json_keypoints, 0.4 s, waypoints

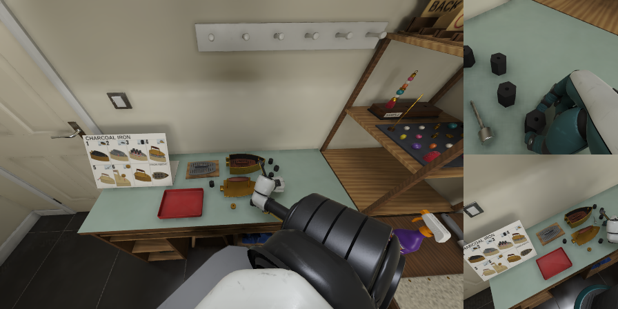R 272 -542 29, 37 -20 -91, -47 -88 0, 17, tips 15 24 124, 15 68 125, 7 45 62, -10 43 56, -22 41 51. Base. Camera 50 -59 761, 53 -46 -72, -66 -75 0
{"arm": {"points": [226.8, -518.7, 137.3, 280.3, -525.9, 28.5, 262.8, -559.0, 28.5], "thumb": [15.4, 23.8, 124.0], "index": [15.2, 67.6, 125.2], "middle": [6.6, 44.8, 62.5], "ring": [-10.4, 43.0, 55.8], "little": [-21.9, 41.4, 51.0]}, "base": [0.0, 0.0, 0.000]}

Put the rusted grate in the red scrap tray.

{"arm": {"points": [227.2, -519.1, 143.6, 280.7, -525.2, 34.6, 262.4, -559.7, 34.5], "thumb": [15.5, 23.3, 123.9], "index": [15.2, 70.4, 125.2], "middle": [6.6, 43.8, 70.0], "ring": [-9.9, 40.0, 62.0], "little": [-21.1, 38.9, 56.2]}, "base": [-0.4, -0.5, 0.000]}
